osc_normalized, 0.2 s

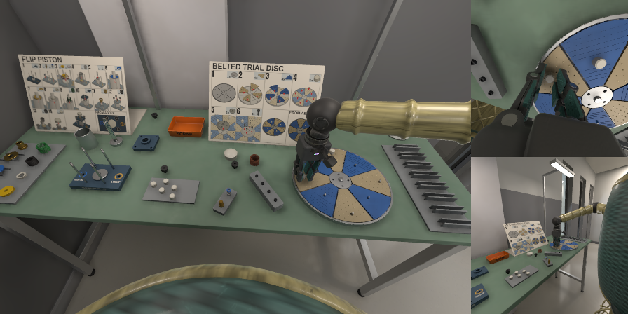R 626 -64 46, 0 0 -100, 41 -91 0, 24. Base. Head 17 47. Camera 127 22 604, 66 20 -73, 29 -96 0

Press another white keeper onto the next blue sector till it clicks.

[-0.034, 0.084, 0.078, -0.001, -0.003, 0.029, 0.57, 0.000, 0.000, 0.000, 0.000, 0.000]
